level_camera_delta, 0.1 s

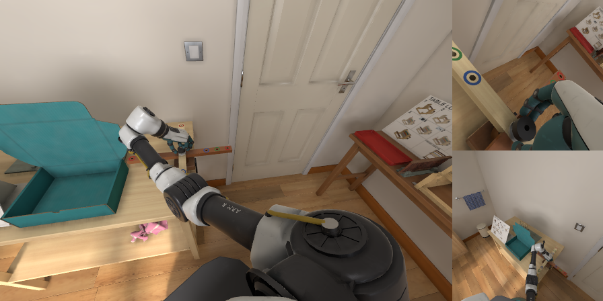R -180 515 523, 0 100 -1, 87 0 50, 36, tips 15 21 124, 24 72 126, 6 72 126, -10 41 60, -22 40 54. Base. Head -40 42. Camera 622, 3 70 71, 100 -4 0

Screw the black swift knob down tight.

R500500499500457501503t500498500i499502500m500501500r500500503l500500503 B500500500 E500500
